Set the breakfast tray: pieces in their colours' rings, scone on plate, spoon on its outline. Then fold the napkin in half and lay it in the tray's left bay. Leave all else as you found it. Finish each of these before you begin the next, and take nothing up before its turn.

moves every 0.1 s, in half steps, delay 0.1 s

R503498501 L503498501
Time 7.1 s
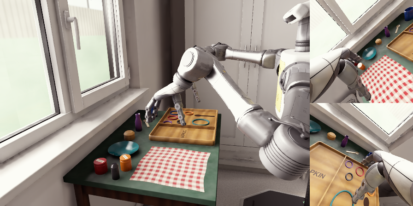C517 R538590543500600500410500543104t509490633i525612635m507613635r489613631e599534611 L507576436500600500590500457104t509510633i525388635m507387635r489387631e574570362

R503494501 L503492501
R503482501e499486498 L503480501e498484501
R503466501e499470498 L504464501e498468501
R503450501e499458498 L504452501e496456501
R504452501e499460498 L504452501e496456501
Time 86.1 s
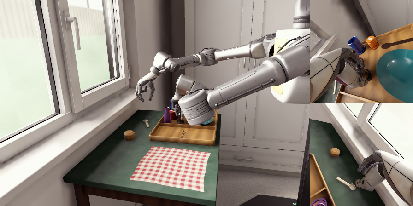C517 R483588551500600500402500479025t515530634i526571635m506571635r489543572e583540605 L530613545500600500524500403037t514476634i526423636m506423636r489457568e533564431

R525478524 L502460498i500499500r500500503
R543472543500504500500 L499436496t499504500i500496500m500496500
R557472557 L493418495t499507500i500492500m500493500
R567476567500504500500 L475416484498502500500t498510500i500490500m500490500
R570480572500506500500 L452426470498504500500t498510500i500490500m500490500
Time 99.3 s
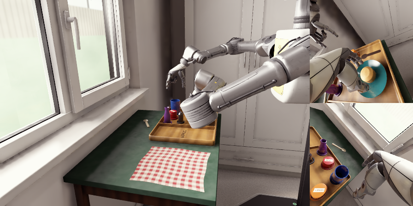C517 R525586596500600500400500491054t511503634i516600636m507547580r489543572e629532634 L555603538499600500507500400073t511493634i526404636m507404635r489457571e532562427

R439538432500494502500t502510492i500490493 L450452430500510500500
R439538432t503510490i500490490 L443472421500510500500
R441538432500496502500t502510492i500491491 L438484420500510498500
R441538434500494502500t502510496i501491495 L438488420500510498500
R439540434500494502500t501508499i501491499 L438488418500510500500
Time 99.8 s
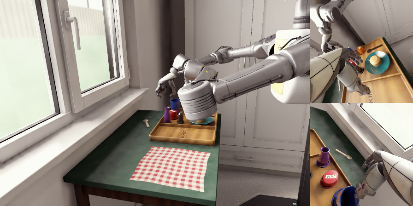C517 R508597578500600500401500487028t515520623i516582624m507547580r489543572e609544625 L540593519500600500498500400083t511498634i526400636m507399635r489457571e531548404

R439540434500496502500i501495500 L438488418500510500500
R439538434500496502500i500495500 L438490418500510500500
R439540434500496502500t500502500i500495500 L438488418498510500500
R442542438500496502500t500504500i500496500e435526435 L440488420498510500500
R447540443500496502500t500501499i500498499 L440488420500510498500
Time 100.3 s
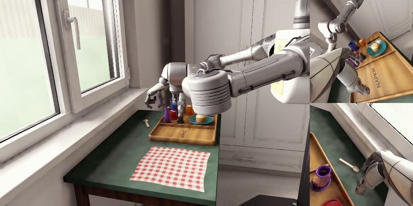C517 R491608560500600500402500482017t516527623i517573624m507547580r489543572e591553609 L522591497499600500488500401083t511498634i526400636m507399635r489457571e536537385

R457534453t500505499i501495498m500500499r500500499 L438490420500510498500
R469526467500498502500t500501500i500499500m500501500r500500499 L438490420498512500500
R483518483t500504499i500497499m500500499 L438488420498512500500
Rt500500501i500502501m500500501r500500501 L441486421498510500500
R502500500r500500501 L441488421498510500500e508486486
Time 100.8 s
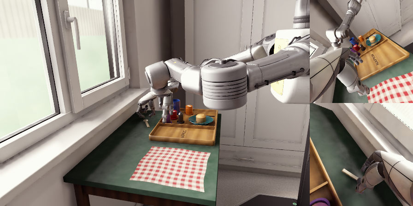C517 R481616551500600500402500480011t517531622i518569623m507547579r489543571e583557600 L505588475500600501478501403083t511498634i526400636m507399635r489457571e541532375

L439490422498510500500e504486491
L441490423498508500500
L444494429498508500500
L455500441498506500500
L470510459498504500500
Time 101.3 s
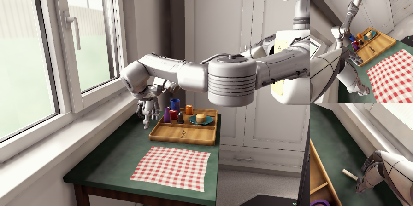C517 R481616551500600500402500480013t516530623i518571624m507547580r489543572e584558600 L489586454500600501470501405083t511498634i526400636m507399635r489457571e542530372

L483510477
hold
hold
L502498502500502502500
hold
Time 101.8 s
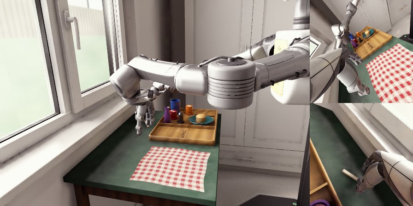C517 R481616551500600500402500480013t516530623i518571624m507547580r489544572e584558600 L485588450500600500468500405083t511498634i526400636m507399635r489457571e542531373

L502498502500500500500
hold
hold
R503498504
hold
hold
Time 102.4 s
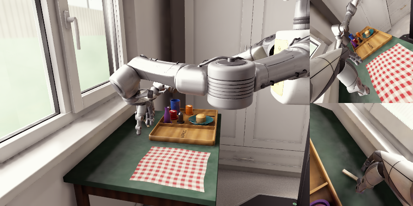C517 R481616551500600500402500480013t516530623i518571624m507547580r489543572e584558600 L485588450500600501468501405083t511498634i526400636m507399635r489457571e542531373

hold
R504506501
R504516501
R504524501
R502526502
R502524502500498500500
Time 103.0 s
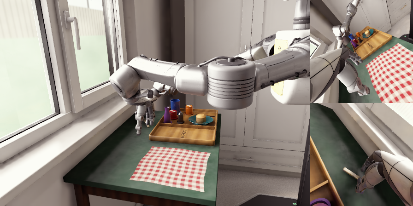C517 R482620551500600500402500480013t516530623i518571624m507547580r489544572e584560599 L485588450500600501468501405083t511498634i526400636m507399635r489457571e542531373

R502520500t501502500i500498500
R502516502t500504499i500497499m500500499r500500499
R502512502t501506498i501495498m500500497r500500497
Rt500501500i500499500m500501500r500500499
Rm500500501r500500501
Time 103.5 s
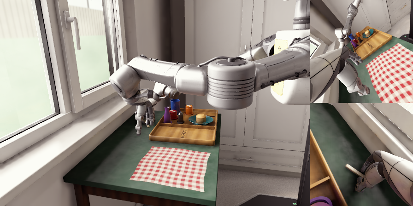C517 R481625552500600500402500479007t517534622i518569623m507547579r489544570e584562598 L485588450500600501468501405083t511498634i526400636m507399635r489457571e542531373

R502498500t500500501i499500501
Rt501505500i500496501
hold
Rt501505500i501495500
Rt501505500i501494500
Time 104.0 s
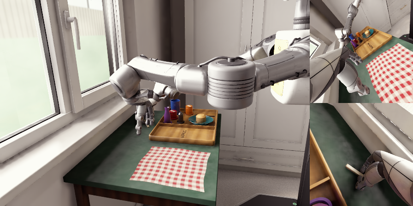C517 R481625551500600500402500479001t518539622i519565624m507547580r489544571e584562598 L485588450500600501468501405083t511498634i526400636m507399635r489457571e542531373

Rt500502500i500497500
Rt500503498i500497498r500500499
Rt501505498i501495497m500500497r500500497
Rt500505498
Rt500505499i501495498m500500496r500500497
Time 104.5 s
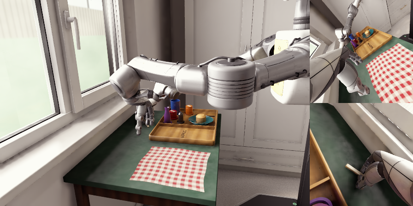C517 R481625551500600500402500479000t518540622i519564623m507547577r489544569e584563598 L485588450500600501468501405083t511498634i526400636m507399635r489457571e542531373

Rm500500497r500500497
Rm500500497r500500497
Rm500500497r500500497
R504496501
R504486501t500504498m500500497r500501498
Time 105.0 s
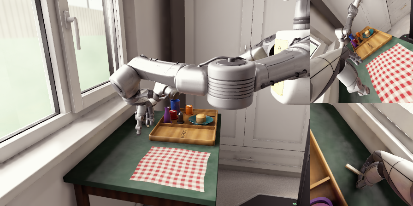C517 R482625551500600500402500479000t518540622i519564623m507547573r489544564e584562598 L485588450500600501468501405083t511498634i526400636m507399635r489457571e542531373

R506470499
R512448498e498470513
R522430496m500501499r500501499
R533418492500498500500
R545414490500492500500 L504498501
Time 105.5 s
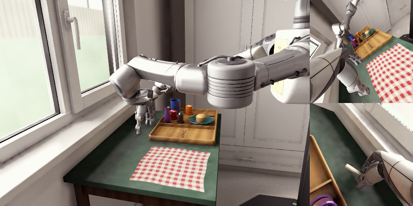C517 R486611550499600500402500479000t518540622i519564623m507548570r489545562e586555604 L485588450500600501468501405083t511498634i526400636m507399635r489457571e542531373

R558414493500482498500
R571424497500474498500
R585444507500468498500e545450555
R594462515500466498500
R600482522498464498500
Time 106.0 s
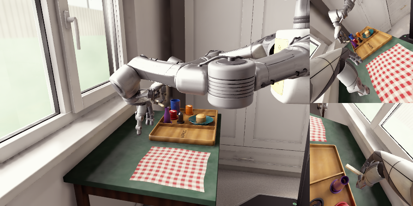C517 R505594550499600501410500457000t518540622i519564623m507548570r489545562e597543618 L485588450500600501468501405083t511498634i526400636m507399635r489457571e542531373

R600498526498464498500
R599506529500464498500
R599508529500462498500
R597510529499464496500
R597510529499464496500
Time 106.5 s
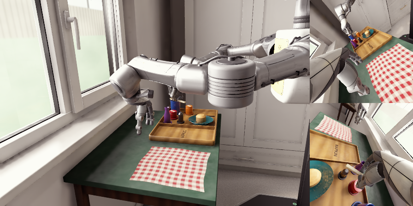C517 R531595558499600501429500429000t518540622i519564623m507548570r489545562e618536630 L485588450500600501468501405083t511498634i526400636m507399635r489457571e542531373

R599510529500464498500
R601510528500464498500
R601516528500464498500
R595526529500466498500
R582548524497468496500
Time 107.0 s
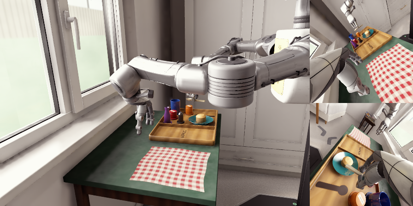C517 R557599565499600501456500410000t518540622i519564623m507548570r489545562e637527636 L486588450500600501468501405083t511498634i526400636m507399635r489457571e542531373

R566566518499470496500e519508503
R543574512500478498500
R521572506500488500500
R509556502
R504538499
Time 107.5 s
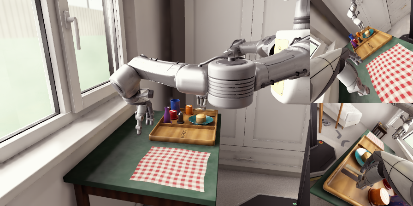C517 R567617568499600500471499404000t518540622i519564623m507548570r489545562e640533636 L485588450500600501468501405083t511498634i526400636m507399635r489457571e542531373

R502518500
hold
R502498498500500500500
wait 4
R500498498
hold
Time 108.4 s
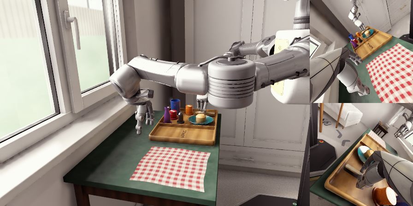C517 R567619568500600500471500404000t518540622i519564623m507548570r489545562e639534636 L485588450500600501468501405083t511498634i526400636m507399635r490457571e542531373

hold
hold
R502502502
R500504502500502500500
R500506502
R500508502500502500500
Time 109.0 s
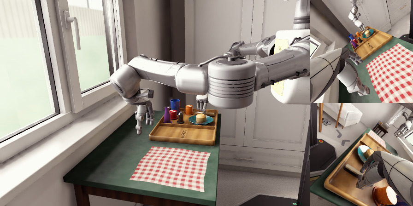C517 R567620568500600500471500404000t518540622i519564623m507548570r489545562e639535636 L485588450500600501468501405083t511498634i526400636m507399635r489457571e542531373

R502508500
R502508500
R502506500
R502504500t500504499i500496499
R502502500t500501500i500499500
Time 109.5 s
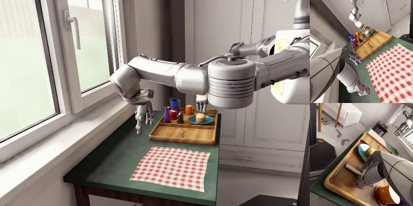C517 R567623568500600500470500405000t518540622i519564624m507548570r489545562e639536636 L485588450500600501468501405083t511498634i526400636m507399635r489457571e542531373

R502502500t500499500i500501500
R502502502
R505500503t500499500i500501500
Rt500499500i500502500
R502500502t500497500i500503500
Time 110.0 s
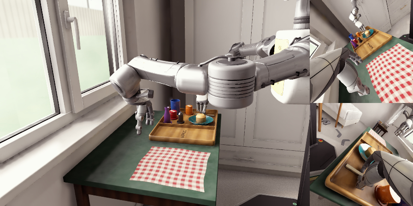C517 R567623569500600500470500405002t518538622i519566623m507548570r489545562e640536636 L485588450500600501468501405083t511498634i526400636m507399635r489457571e542531373

Ri500503500
Ri500503501
R504498497
R513494495i499503501
R523484494
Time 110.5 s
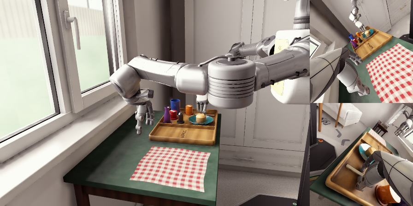C517 R568623568500600500470500405006t517536622i519569624m507548570r489545562e640536636 L485588450500600501468501405083t511498634i526400636m507399635r489457571e542531373

R527466491t500499500i499500500m500500503r500499502
R523450492t500498500i500498500m500499506r500499505
R513448495m500500506r500499506
R506456499m500500506r500499506
R502476500m500499503
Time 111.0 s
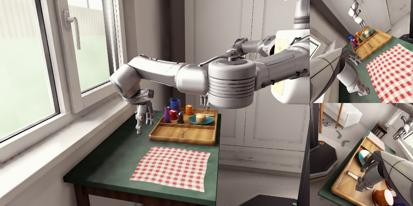C517 R573613567500600500470500405008t517534622i518568624m507547576r489544568e645529637 L486588450500600501468501405083t511498634i526400636m507399635r489457571e542531373

Rm500500502
Rm500500502r500500501
hold
hold
Rt499497504i500504504m499500505
Rt497485510i498519511m499506524
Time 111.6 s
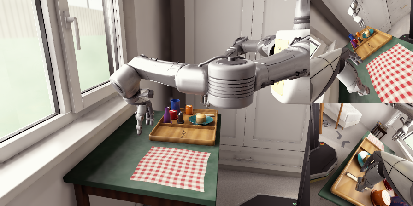C517 R572611567500600500470500405009t517533623i518570625m507546581r489544571e645528637 L485588450500600501468501405083t511498634i526400636m507399635r489457571e542531373

Rt494469512i504533512m498530547
Rt494464507i507532506m497556546
Rt495472500i507520500m498554527
Ri504510498m503536507
Rm503515500
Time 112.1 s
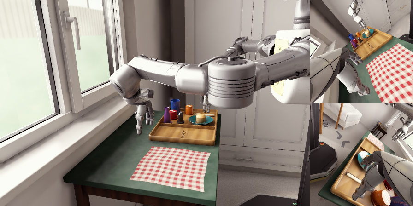C517 R572611567500600500470500405100t509492634i524610636m504607636r489544571e645528637 L485588450500600501468501405083t511498634i526400636m507399635r489457571e542531373

Ri501503499
R502496498t501503500i501499500m501498499 L502502500
R498482488t501507501i500495501m500494500 L502516498
R493466475i500494500 L502536498
R489454451t501506500i500495500m500494500 L502560498
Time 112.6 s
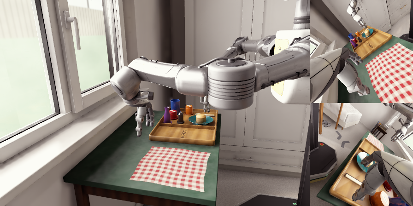C517 R572607565500600500470500405094t510496634i525607636m506607635r489544571e644527637 L485592450500600500468500405083t511498634i526400636m507399635r489457571e542533373

R483452432i500497500m500495500e450502493 L501578496
R478462417t500501500i500498500m500499500e433518488 L501582494
R474474405t500505500i500496500m500497500r500500499 L501580496498500502500
R475488399t500502500i501500500m500498500r500500501 L501564496
R475500399i500498500 L502542500
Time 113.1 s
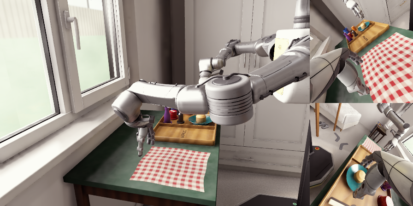C517 R565599542500600500470500405083t511503634i526602636m506601635r489544571e626534633 L485613449500600500468500405083t511498634i526400636m507399635r489457571e542544376

R475506399r500500501 L502520500
R475506399
R475508399500502502500
R475508399 L502496500
R475508399
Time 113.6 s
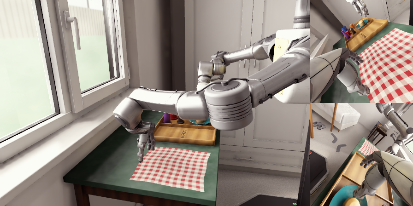C517 R557601514500600501469501405083t511502634i525601636m506601635r489543572e601551618 L485616449499600500468500405083t511498634i526400636m507399635r489457571e542545376

R476508401
R474508401
R474508401
R476510401
R476510401
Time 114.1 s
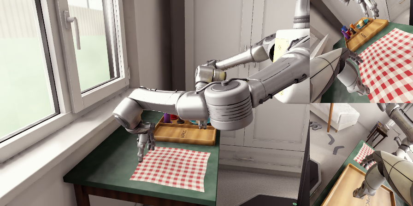C517 R550604487501600501469501405083t511502634i525601636m506601635r489543572e581561595 L485616449499600500468500405083t511498634i526400636m507399635r489457571e542545376

R474508401
R474508401
R474508401498502502500
R474510403
R474514403
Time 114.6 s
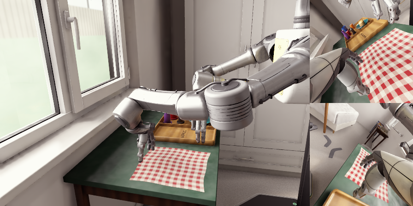C517 R543606462500600501468501405083t511502634i525600636m506601635r489543572e571564574 L485616449499600500468500405083t511498634i526400636m507399635r489457571e542545376

R474518405
R476524413
R478530423
R484530444
R490526465
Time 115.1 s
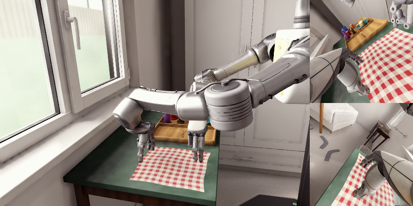C517 R536612438500600501468501405083t511502634i525600636m506601635r489543572e566566548 L485616449499600500468500405083t511498634i526400636m507399635r489457571e542545376

R495516487
hold
hold
hold
R502500502
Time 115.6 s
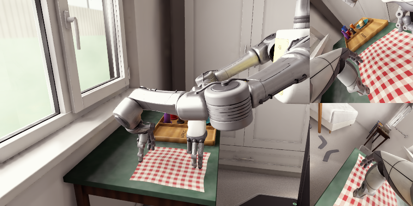C517 R535615435500600500468500405083t511502634i525600636m506601635r489543572e567568543 L485616449499600500468500405083t511498634i526400636m507399635r489457571e542545376

hold
L503496504
R503500504 L505496503
hold
hold
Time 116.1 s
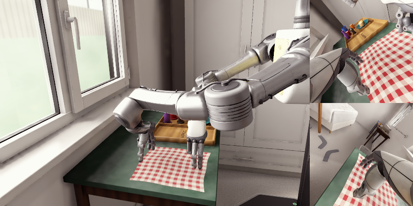C517 R535616435500600500468500405083t511502634i525600636m506601635r489543572e567568544 L485615449499600500468500405083t511498634i526400636m507399635r489457571e542545376

L502498502
hold
R504500499 L502502500
R504508499 L502508498
R504514497 L500514498500500498500
R502518498500500498500 L500520498e494510513
R502518500 L502520498e498508509
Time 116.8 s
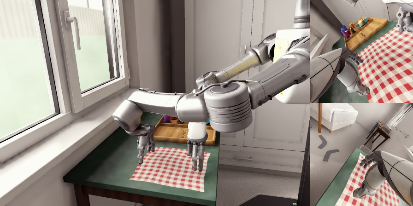C517 R535619434500600500468500405083t511502634i525600636m506601635r489543572e568570543 L485619448501600500468500405083t511498634i526400636m507399635r489457571e542546377

R502516502 L502516498500498500500e499508506
R502512502 L502512500
R502508502 L502508502
R502504502 L502504502
hold
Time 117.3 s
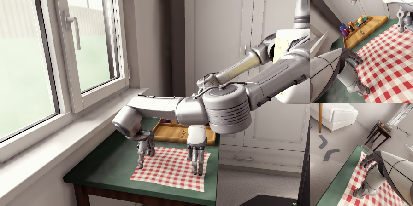C517 R535622434501600500468500405082t511502634i525600636m506601635r489543572e569571543 L485622448501600500469500405083t511498634i526400636m507399635r489457571e542548378

hold
L502502502
R500502502m501500500
L504504501
R502504502
Rt501504500i500497500m500496501 L502504500t500497500i500501500m500504501
Rt501505500i500496500m500494501 Lt501496500i500503500m500506501
Rt501505500i500496500
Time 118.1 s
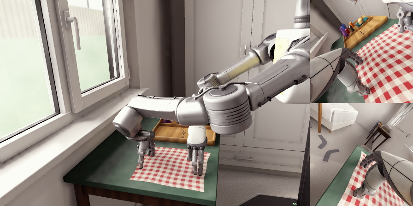C517 R535622434500600499468499405078t511505634i525598636m507600635r489543572e569572543 L485622448501600501469501405081t511497634i526401636m507400635r489457571e542548378

Rt501505500i500496500 Lt501495500i500503499
Rt501505500i500496500m500499500 Lt501495500i500503499m500501500
Rt501505500i500496500 Lt501495500i500504500
Rt501505500i500495500 Lt501495500i500506500
Lt501494500i500506500m500501500
R503506504t501505500i500495500m500499500
